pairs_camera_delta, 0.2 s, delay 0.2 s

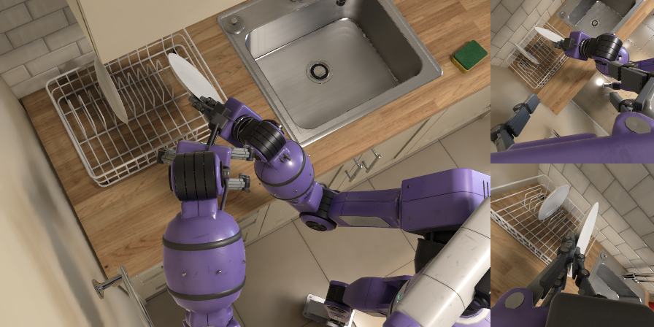R -99 -143 1407, -57 -39 72, 56 -83 -1, 3. L -72 -8 1101, 0 -11 99, 99 14 2, 128. Camera 2473, 6 -33 -94

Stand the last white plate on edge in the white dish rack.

R: position x=-59 y=-46 z=-8 rotation rx=-12.5 ry=-8.6 rz=+6.1 grip=-3 | L: position x=+0 y=+0 z=+0 rotation rx=+0.0 ry=+0.1 rz=+0.0
